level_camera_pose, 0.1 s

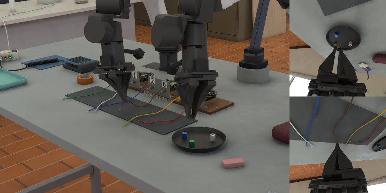R -71 426 1213, 6 96 -28, 93 -15 -33, 0. L 88 407 1027, -1 92 -39, 97 10 21, 11. Camera 1293, -1 33 94, 100 4 0
R482606553506596472593485467000 L522602507499592461597510521011

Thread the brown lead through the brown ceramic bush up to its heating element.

R484605554512592463594477474000 L518599512488589457598518511008
